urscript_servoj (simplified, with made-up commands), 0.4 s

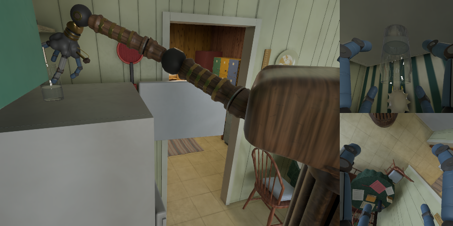R joints 32 115 -57 80 116 -115 30, 634 -96 1860, 2 14 -99, 83 55 10, 195, tips 0 -110 179, 109 0 179, 0 109 179, -109 0 179. L joints 71 110 76 46 94 75 122, -14 1171 1805, -17 61 -77, -53 -72 -45, 151, tips 0 86 179, 83 0 179, 0 -85 179, -83 0 179. Torso joints 715. Camera -536 301 1917, 84 42 -35, 46 -89 2
right: servoj([0.5597, 2.0041, -1.0032, 1.4046, 2.0270, -2.0137, 0.5259])
right: rq_move(0)
right: set_thumb([0.000, -0.110, 0.179])
right: set_index([0.109, 0.000, 0.179])
right: set_middle([0.000, 0.109, 0.179])
right: set_ring([-0.109, 0.000, 0.179])
left: servoj([1.2320, 1.9213, 1.3257, 0.7960, 1.6388, 1.3129, 2.1290])
left: rq_move(58)
left: set_thumb([0.000, 0.086, 0.179])
left: set_index([0.083, 0.000, 0.179])
left: set_middle([0.000, -0.085, 0.179])
left: set_ring([-0.083, 0.000, 0.179])
set_torso([0.715])

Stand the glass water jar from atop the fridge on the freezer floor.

right: servoj([0.5616, 2.0033, -1.0025, 1.4053, 2.0269, -2.0139, 0.5250])
left: servoj([1.2643, 1.8737, 1.3561, 0.7579, 1.6622, 1.2614, 2.1358])
left: rq_move(74)
left: set_thumb([0.000, 0.080, 0.179])
left: set_index([0.076, 0.000, 0.179])
left: set_middle([0.000, -0.077, 0.179])
left: set_ring([-0.075, 0.000, 0.179])
